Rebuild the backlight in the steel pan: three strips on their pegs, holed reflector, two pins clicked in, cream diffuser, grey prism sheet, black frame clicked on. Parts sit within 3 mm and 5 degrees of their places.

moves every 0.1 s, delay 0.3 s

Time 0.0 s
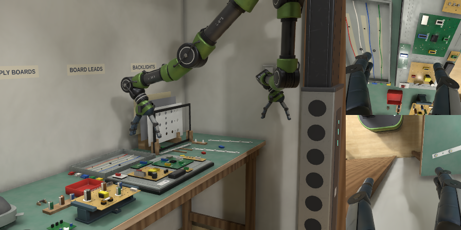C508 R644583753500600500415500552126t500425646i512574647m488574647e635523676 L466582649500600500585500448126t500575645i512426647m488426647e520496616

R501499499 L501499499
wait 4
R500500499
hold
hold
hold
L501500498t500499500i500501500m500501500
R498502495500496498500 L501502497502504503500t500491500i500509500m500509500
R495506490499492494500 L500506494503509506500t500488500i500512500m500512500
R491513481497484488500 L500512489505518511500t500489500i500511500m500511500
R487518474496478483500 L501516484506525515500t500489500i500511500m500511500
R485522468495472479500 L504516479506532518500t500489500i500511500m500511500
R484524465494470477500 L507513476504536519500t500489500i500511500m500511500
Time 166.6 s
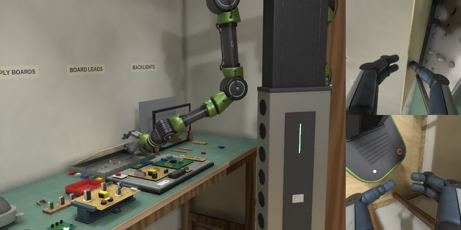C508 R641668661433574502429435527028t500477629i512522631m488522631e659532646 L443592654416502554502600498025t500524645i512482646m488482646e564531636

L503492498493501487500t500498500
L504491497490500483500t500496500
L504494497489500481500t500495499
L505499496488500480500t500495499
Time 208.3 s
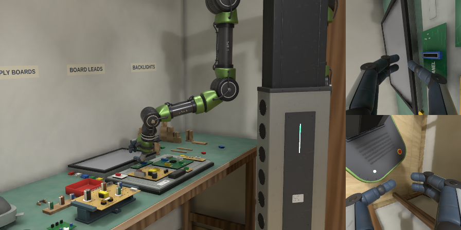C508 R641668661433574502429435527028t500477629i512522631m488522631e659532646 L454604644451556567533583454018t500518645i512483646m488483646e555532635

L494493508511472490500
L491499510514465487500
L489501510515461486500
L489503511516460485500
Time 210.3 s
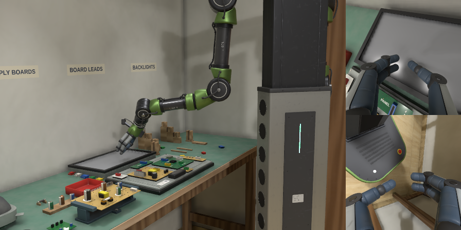C508 R641668661433574502429435527028t500477629i512522631m488522631e659532646 L436604657446583487514524596018t500518645i512483646m488483646e545532636

L485502510516459485500
L485502510516459486500
L485502510516459486500
L486502509516459486500
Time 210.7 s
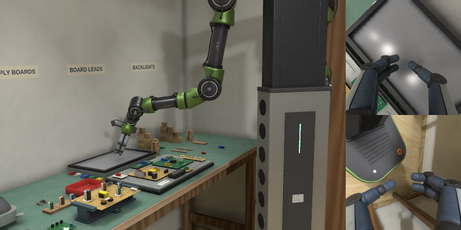C508 R641668661433574502429435527028t500477629i512522631m488522631e659532646 L432605661468593483472508596018t500518645i512483646m488483646e536530638

L487501509515461486500
L489501507513468489500
L492500505510476492500
L496500503506485495500
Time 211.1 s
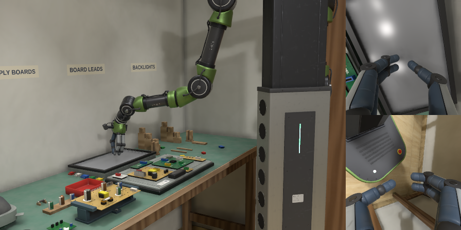C508 R641668661433574502429435527028t500477629i512522631m488522631e659532646 L428606664490599490434501575018t500518645i512483646m488483646e525528640

hold
hold
L501499500
hold
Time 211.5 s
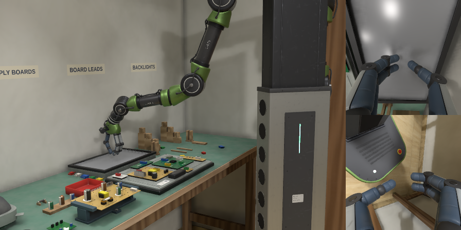C508 R641668661433574502429435527028t500477629i512522631m488522631e659532646 L425607666500600499417501556018t500518645i512483646m488483646e521526641

hold
Lt500505502i500495502m500495502
Lt500526504i500474504m500474504
Lt500554499i500443498m500443498
Lt500568486i500435489m500435489
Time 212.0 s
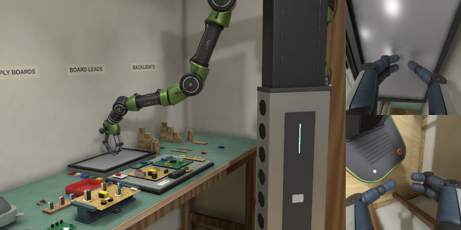C508 R641668661433574502429435527028t500477629i512522631m488522631e659532646 L425607666501600499416501554020t500519646i512482647m488483647e520526641

Lt500558479i500444481m500443481
Lt500537480i500463480m500462480
Lt500517488m500480487
hold
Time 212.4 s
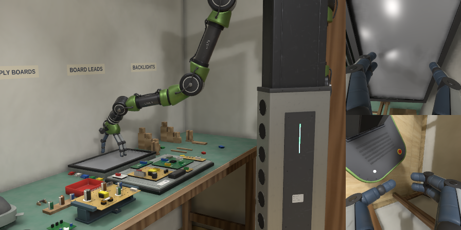C508 R641668661433574502429435527028t500477629i512522631m488522631e659532646 L425607666501600499416501555126t500586639i512418642m488418642e520526641

hold
L501503499
L501508499
L501514499
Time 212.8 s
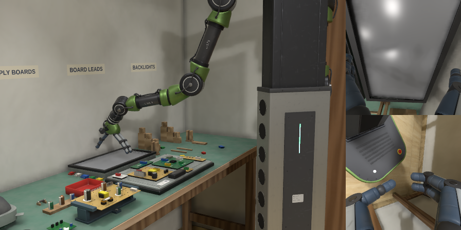C508 R641668661433574502429435527028t500477629i512522631m488522631e659532646 L425607666501600499416501555126t500603627i512400630m488398629e520526641

L501518499
L501518499
L501515499
L503510498
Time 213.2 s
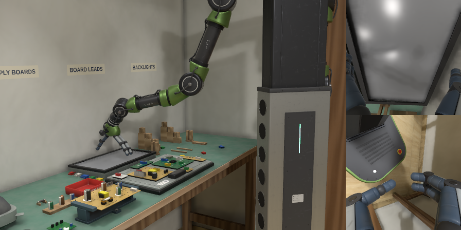C508 R641668661433574502429435527028t500477629i512522631m488522631e659532646 L425611666501600499416501555126t500602627i512400630m488398629e519526641

L504506497
L505502496
L506500496
L506499497
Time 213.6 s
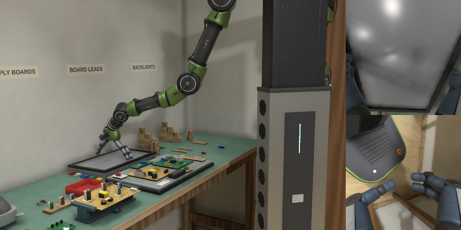C508 R641668661433574502429435527028t500477629i512522631m488522631e659532646 L425615665501600499416501555126t500602627i512400630m488398629e518525641

L505499497
hold
hold
L502499499
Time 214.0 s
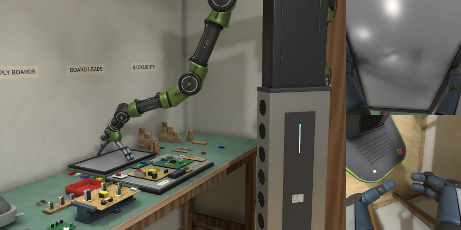C508 R641668661433574502429435527028t500477629i512522631m488522631e659532646 L427615664501600499416501555126t500602627i512400630m488398629e519526641

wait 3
L501501500
L501503500
L501505500
L501507499
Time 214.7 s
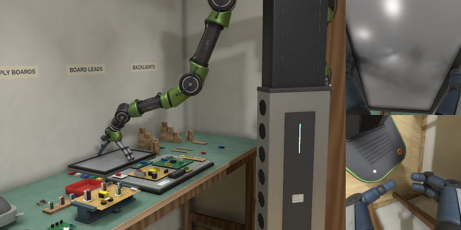C508 R641668661433574502429435527028t500477629i512522631m488522631e659532646 L427615664501600499416501555126t500602627i512400630m488398629e520526640

L501508499
L502510499
L503511499i500498499
L503512499i500498499
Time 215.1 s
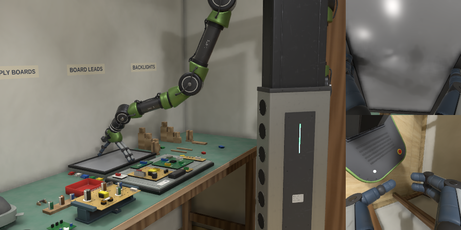C508 R641668661433574502429435527028t500477629i512522631m488522631e659532646 L427617664501600499416501555126t500603627i512399630m488398629e519525641

L503512499i500499499
hold
Li500502501
Lm500502501
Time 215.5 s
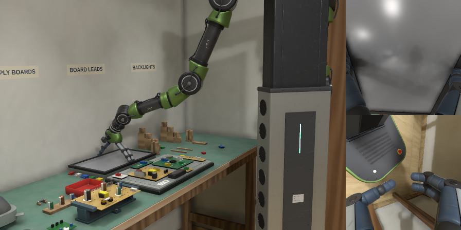C508 R641668661433574502429435527028t500477629i512522631m488522631e659532646 L427617664500600499416500555126t500603627i512396627m488397628e518525641

Li500502501
Lm500502501
Li500501501m500501501
L502507499
L502502499
L502493499
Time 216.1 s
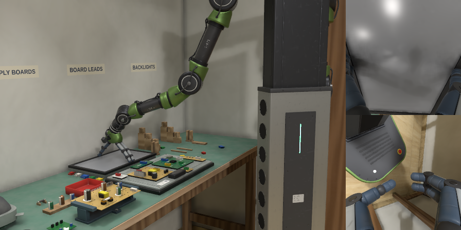C508 R641668661433574502429435527028t500477629i512522631m488522631e659532646 L427617664500600499416501555126t500604626i512397628m488398628e518525641

L502481498
L507466495500500500500i500502501
L513452491i500501500
L522444486i500499500m500500499
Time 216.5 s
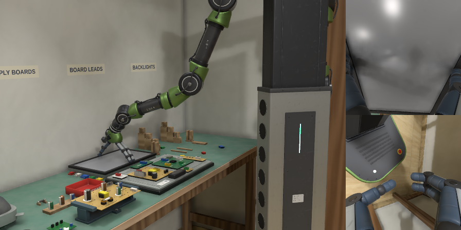C508 R641668661433574502429435527028t500477629i512522631m488522631e659532646 L427616664501600499416501555126t500603627i512398629m488398629e520526640

L527441483
L526449483i500499499m500499499
L521460486
L514475491
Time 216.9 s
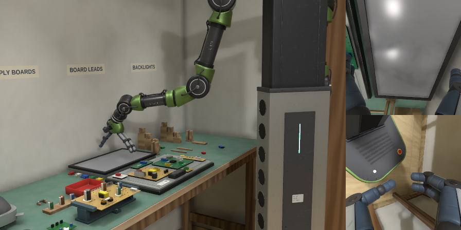C508 R641668661433574502429435527028t500477629i512522631m488522631e659532646 L432600661500600500416500555126t500602627i512397628m488400630e531529638

hold
hold
hold
hold
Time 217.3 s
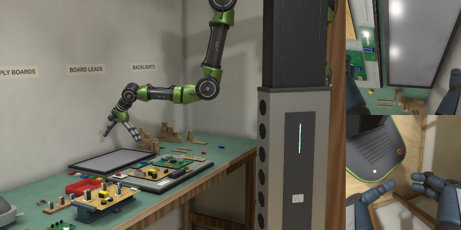C508 R641668661433574502429435527028t500477629i512522631m488522631e659532646 L437590657500600499416500555126t500602627i512398629m488399629e538531636

L501499499
hold
hold
hold
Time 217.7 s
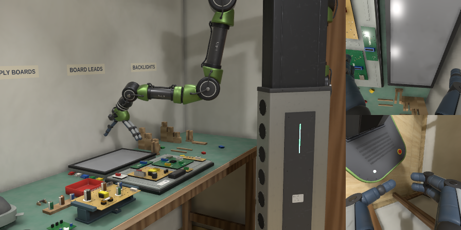C508 R641668661433574502429435527028t500477629i512522631m488522631e659532646 L438590657500600499416501555126t500602627i512398629m488399629e538531636

hold
hold
hold
hold
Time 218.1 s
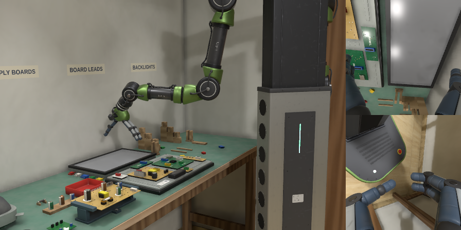C508 R641668661433574502429435527028t500477629i512522631m488522631e659532646 L438590657501600499416501555126t500602627i512398629m488399629e538531636

done
